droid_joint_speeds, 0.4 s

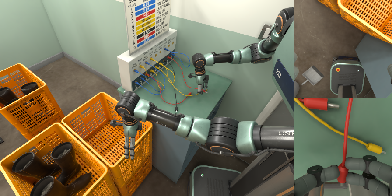R joints -17 40 103 43 -101 120, 268 -407 50, -30 4 -95, -35 -93 7, 6, tips 0 -13 130, 12 10 130, -12 11 131. L joints 43 -17 55 -12 -99 100, 615 83 163, 0 0 -100, 0 -100 0, 126, tips 0 75 145, 12 -74 147, -12 -74 147. Torso joints 889. Base. Camera 480 444 823, 13 -68 -72, -98 -17 -2

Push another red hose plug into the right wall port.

[0.38, -0.08, -0.13, -0.36, -0.32, -1.29, 1.00, 0.000, 0.000, 0.000, 0.000, 0.000, 0.000, 0.000, 0.000, 0.000, 0.00, 0.00, 0.01, 0.00, 0.00, 0.00, 0.00, 0.000, 0.000, 0.000, 0.000, 0.000, 0.000, 0.000, 0.000, 0.000, 0.000, 0.000, 0.000, 0.000]
